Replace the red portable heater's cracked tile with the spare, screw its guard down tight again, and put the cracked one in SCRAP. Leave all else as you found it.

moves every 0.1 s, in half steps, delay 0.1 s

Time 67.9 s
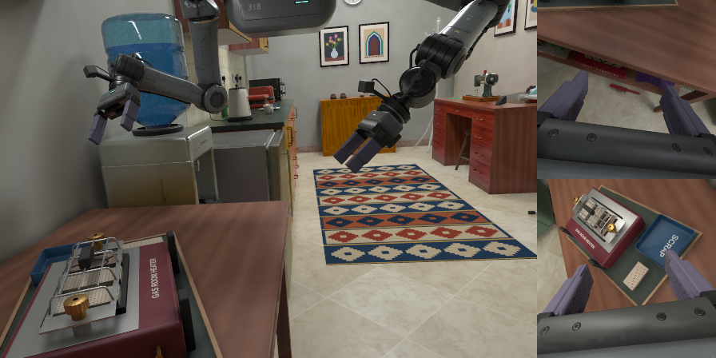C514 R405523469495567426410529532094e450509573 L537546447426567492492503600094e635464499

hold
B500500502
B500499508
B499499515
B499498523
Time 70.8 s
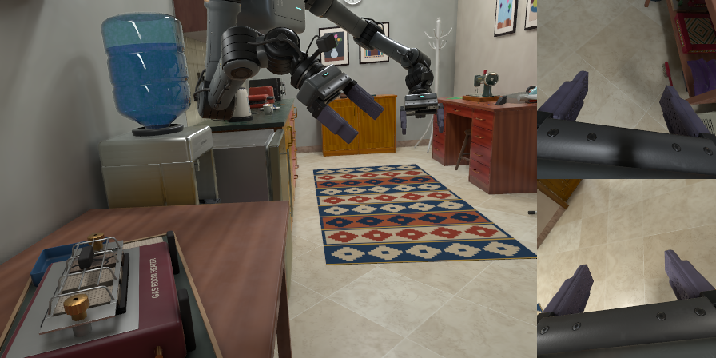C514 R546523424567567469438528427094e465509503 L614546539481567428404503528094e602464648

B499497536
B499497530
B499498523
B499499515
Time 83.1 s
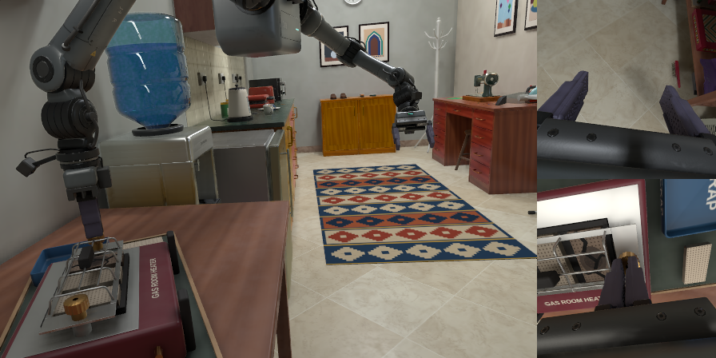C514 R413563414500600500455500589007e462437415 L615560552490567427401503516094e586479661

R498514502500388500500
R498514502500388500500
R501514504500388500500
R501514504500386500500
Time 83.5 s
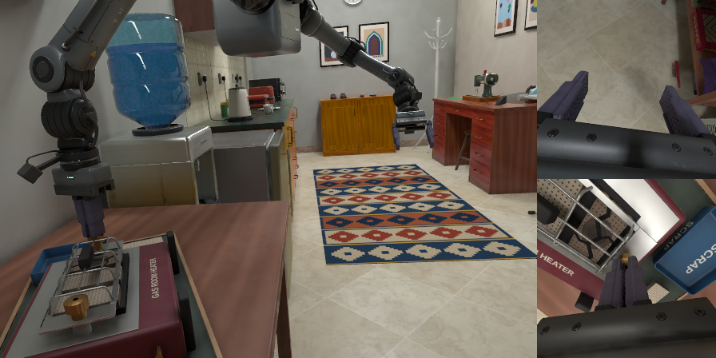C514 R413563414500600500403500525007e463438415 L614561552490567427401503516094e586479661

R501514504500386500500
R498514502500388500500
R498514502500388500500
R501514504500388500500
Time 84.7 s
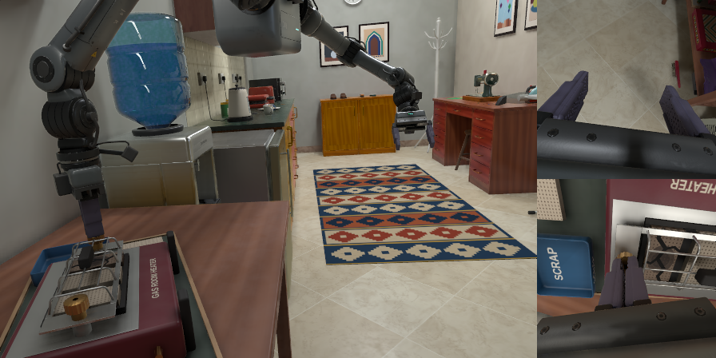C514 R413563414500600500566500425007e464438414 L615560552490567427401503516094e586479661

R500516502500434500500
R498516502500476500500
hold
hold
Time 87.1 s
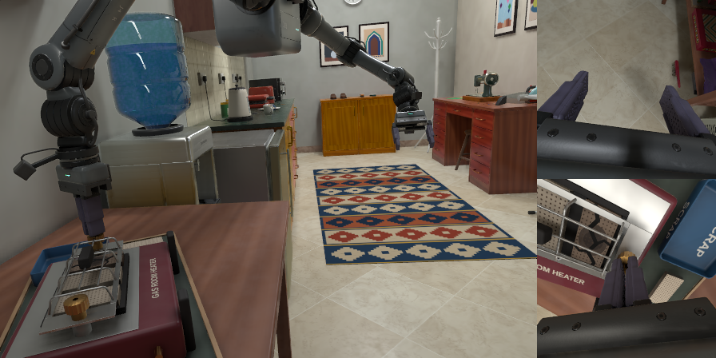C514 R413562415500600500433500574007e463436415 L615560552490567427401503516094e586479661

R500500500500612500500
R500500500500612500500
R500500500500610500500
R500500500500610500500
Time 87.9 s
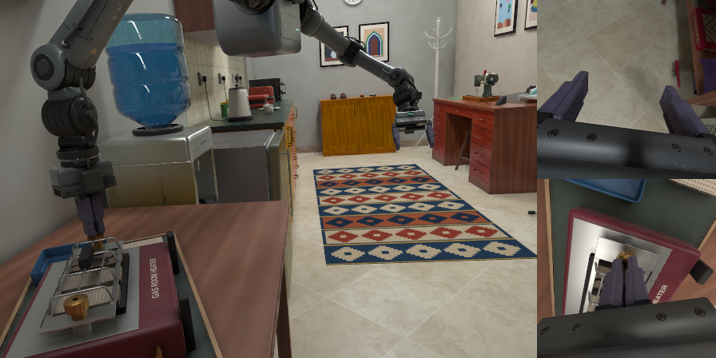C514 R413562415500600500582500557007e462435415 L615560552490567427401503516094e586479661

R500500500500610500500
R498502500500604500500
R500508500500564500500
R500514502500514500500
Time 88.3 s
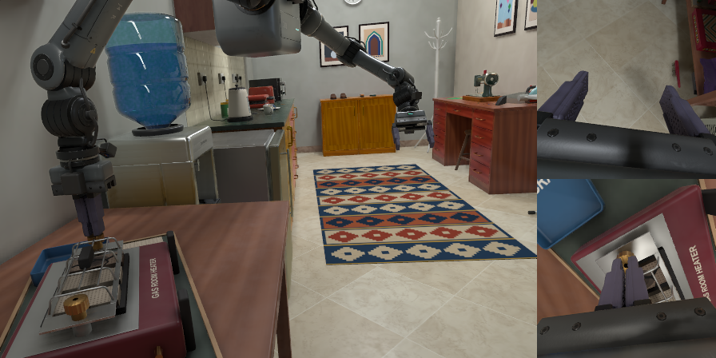C514 R413563415500600500600500492007e461436415 L615560552490567427401503516094e586479661

R500510502500456500500
R500510502500410500500
R500510502500392500500
R500510502500388500500
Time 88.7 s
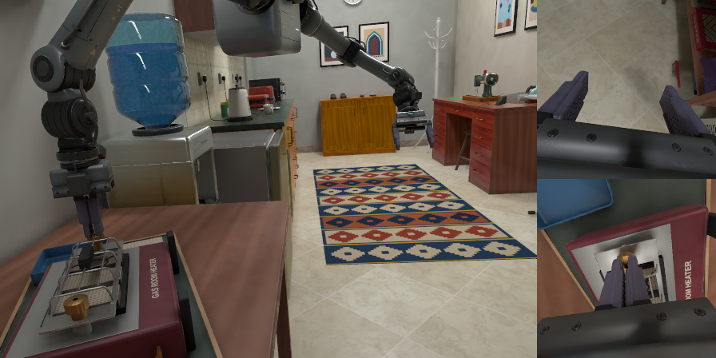C514 R413563415500600500590500543007e461436415 L614561552490567427401503516094e586479661

R500512502500386500500
R500512502500386500500
R500512502500386500500
R501512504500386500500
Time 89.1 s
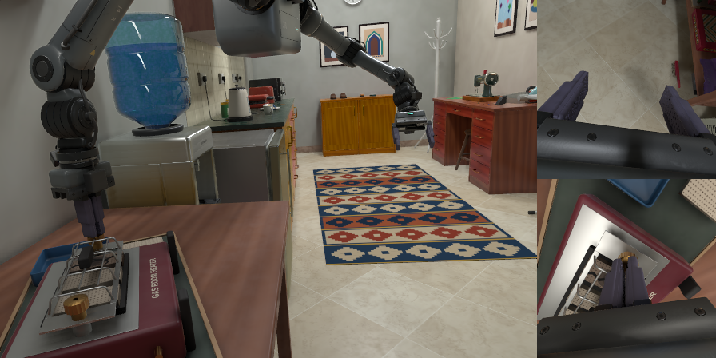C514 R413563414500600500537500593007e462436415 L614561552490567427401503516094e586479661

R501512504500386500500
R501512504500386500500
R501512504500386500500
R501512504500386500500
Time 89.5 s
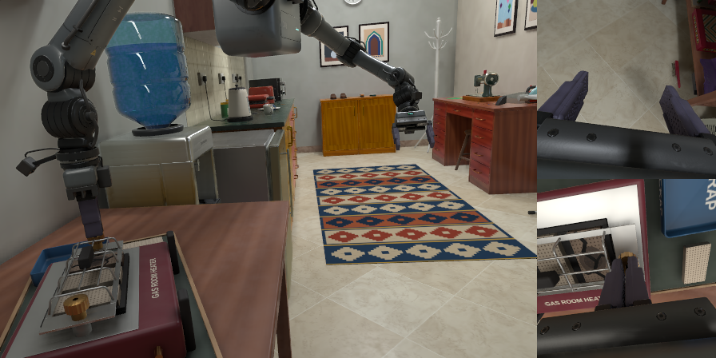C514 R413563414500600500455500589007e462437415 L615560552490567427401503516094e586479661

R499512504500386500500
R498512502500386500500
R500512502500386500500
R501512504500386500500
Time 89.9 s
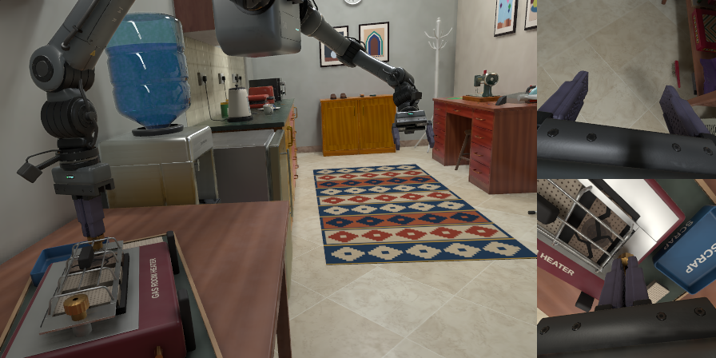C514 R413563414500600500401500515007e462437415 L614561552490567427401503516094e586479661

R503512504500386500500
R501512504500386500500
R501512504500386500500
R501512504500386500500
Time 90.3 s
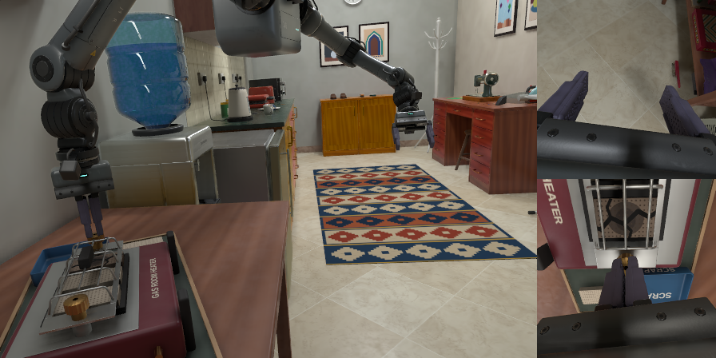C514 R413563414500600500417500444007e463437415 L615560552490567427401503516094e586479661

R499512504500386500500
R499512504500386500500
R498512502500386500500
R498512502500386500500
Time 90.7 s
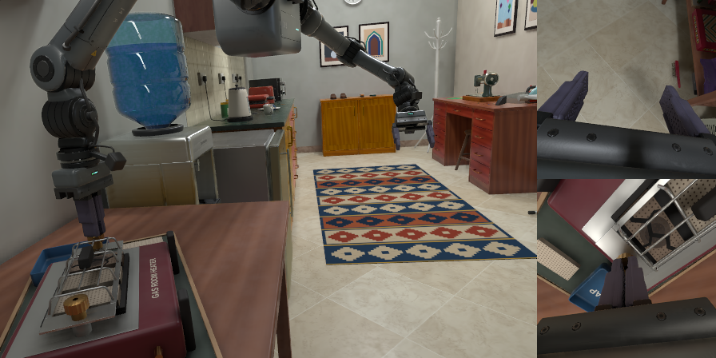C514 R413563415500600500498500400007e463438415 L615560552490567427401503516094e586479661

R500512502500386500500
R500512502500386500500
R500512502500386500500
R500512502500394500500
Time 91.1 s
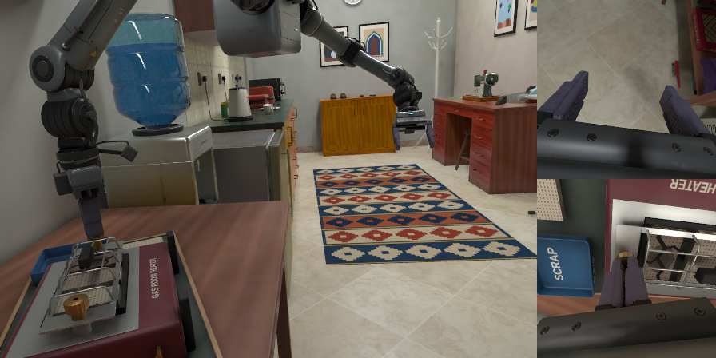C514 R413563414500600500566500425007e463438414 L614560552490567427401503516094e586479661

R500512502500434500500
R500512502500476500500
R500512502500494500500
hold
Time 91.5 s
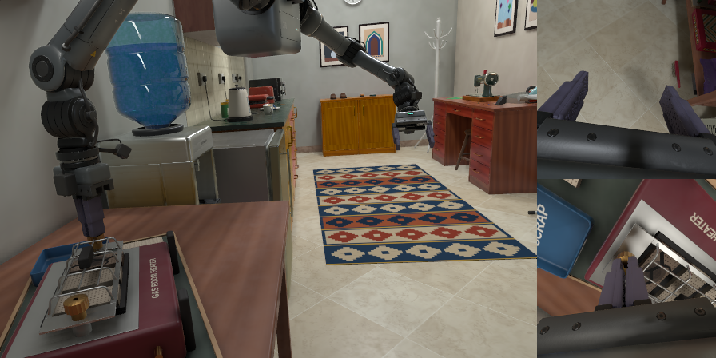C514 R413563414500600500590500456007e464438414 L614560552490567427401503516094e586479661

hold
R500504502
R500496502500506500500
R500496502500546500500
R500496500500588500500
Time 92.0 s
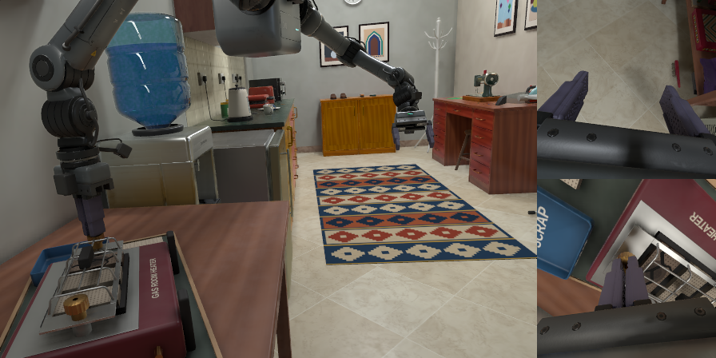C514 R413562415500600500587500450007e464438414 L615560552490567427401503516094e586479661

R500498498500606500500
R500500500500610500500
R500502500500612500500
R500500500500612500500
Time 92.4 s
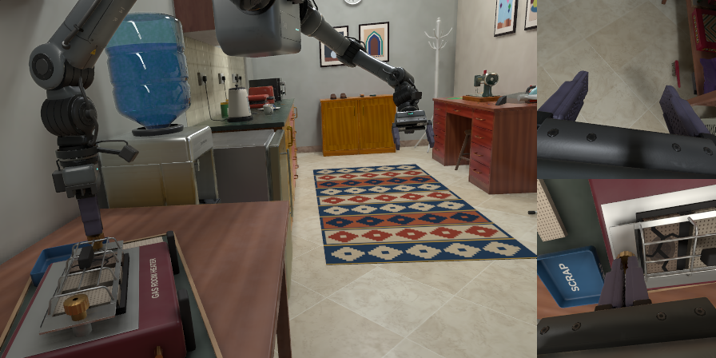C514 R413562415500600500524500403007e464437414 L615560552490567427401503516094e586479661

R500500500500612500500
R502500500500610500500
R500500500500610500500
R500500500500612500500
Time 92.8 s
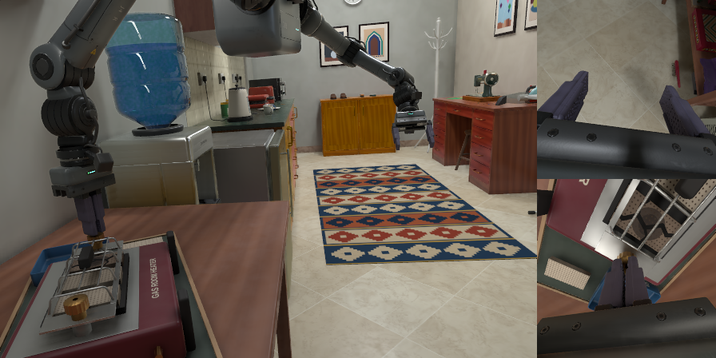C514 R413562415500600500435500424007e463437415 L615560552490567427401503516094e586479661

R500502500500612500500
R500500500500612500500
R500500500500612500500
R500500500500610502500
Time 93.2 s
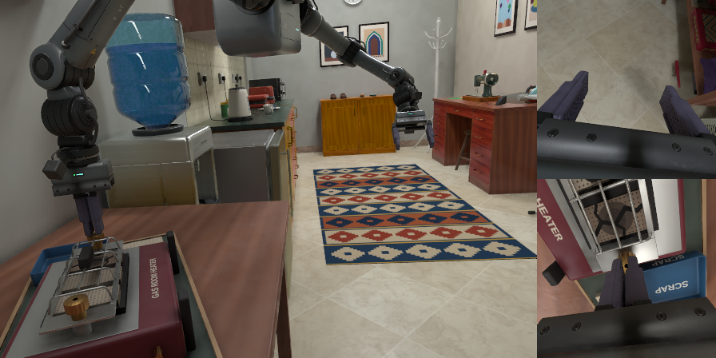C514 R413562415500600500401500488007e463437415 L615560552490567427401503516094e586479661

R500500500500610500500
R500500500500610500500
R500502500500612500500
R500500500500612500500
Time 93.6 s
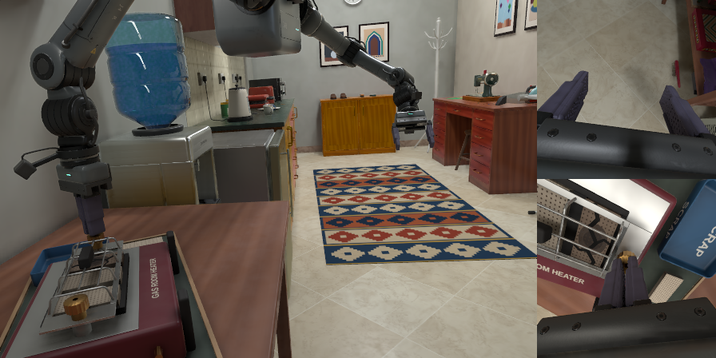C514 R413562415500600500433500574007e462436415 L615560552490567427401503516094e586479661

R500500500500612500500
R500500500500612500500
R500500500500612500500
R500500500500610500500
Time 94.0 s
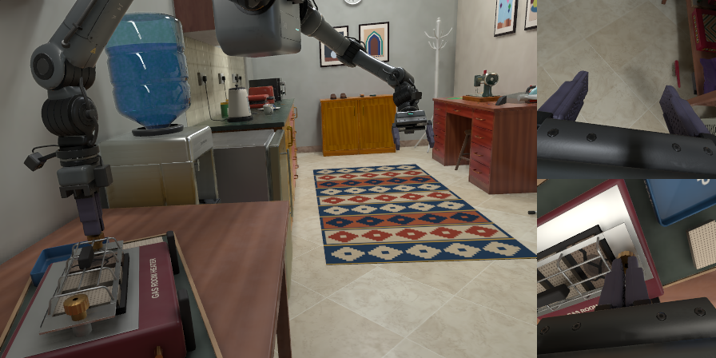C514 R413562415500600500501500600007e462436415 L615560552490567427401503516094e586479661

R500500500500610500500
R500500500500612500500
R500500500502612500500
R500500500502610500500
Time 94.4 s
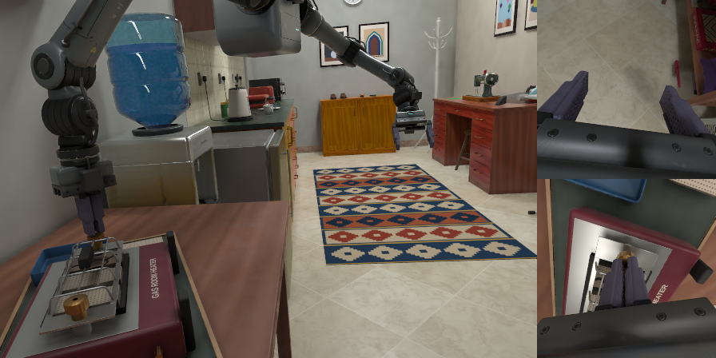C514 R413562415500600500582500557007e461435415 L615560552490567427401503516094e586479661

R500500500500610500500
R500502500498604500500
R500508500500566500500
R500514502500514500500
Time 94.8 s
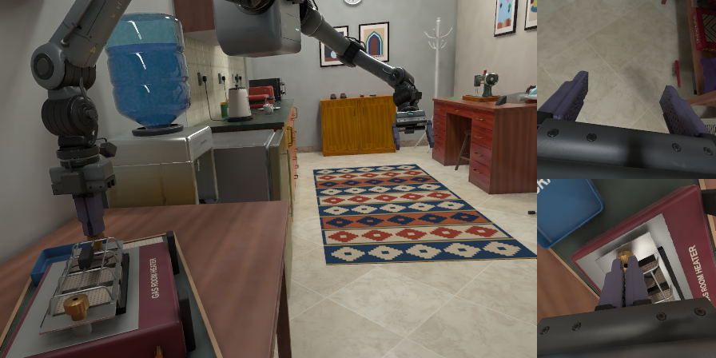C514 R413563415500600500600500494007e461435415 L615560552490567427401503516094e586479661

R498510502500456500500
R500510502500410500500
R500510502500390500500
R502510502500388500500
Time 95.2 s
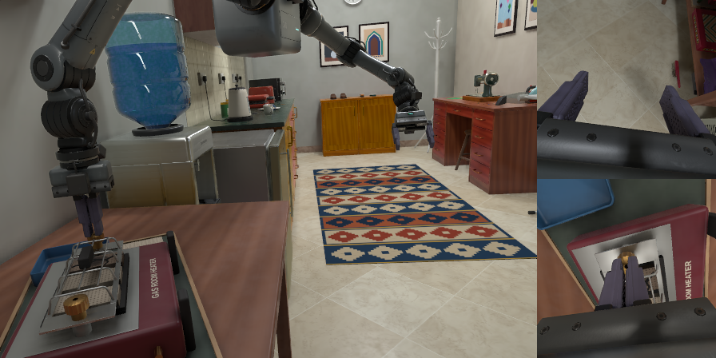C514 R413563415500600500594500534007e461435415 L614561552490567427401503516094e586479661

R502510502500386500500
R503510504500386500500
R503512504500386500500
R501512504500386500500
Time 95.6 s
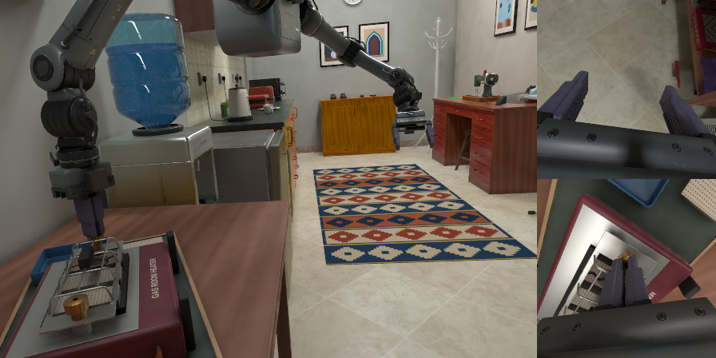C514 R413563414500600500527500596007e461436415 L614561552490567427401503516094e586479661

R501512504500386500500
R501512504500386500500
R501512504500386500500
R500512502500386500500
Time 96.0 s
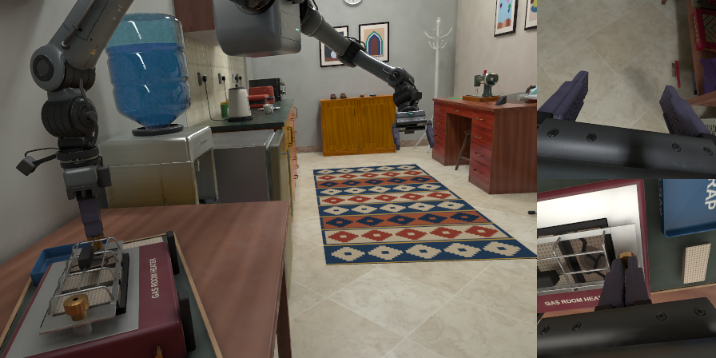C514 R413563414500600500455500589007e462436415 L615560552490567427401503516094e586479661

R500512502500386500500
R500512502500386500500
R501512504500386500500
R501512504500386500500
